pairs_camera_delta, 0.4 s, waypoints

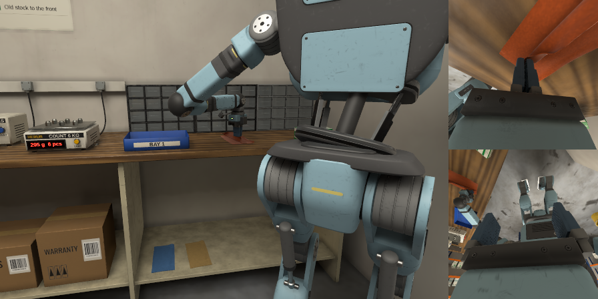R 557 -617 1158, 0 97 23, 83 13 -54, 94. L 70 -81 1453, 0 97 23, 65 -17 74, 3. Camera 1162, 0 -97 -23

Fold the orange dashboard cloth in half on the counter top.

R: position x=+0 y=+0 z=+0 | L: position x=-10 y=+16 z=-5 rotation rx=-0.1 ry=-0.4 rz=+0.1 grip=+3
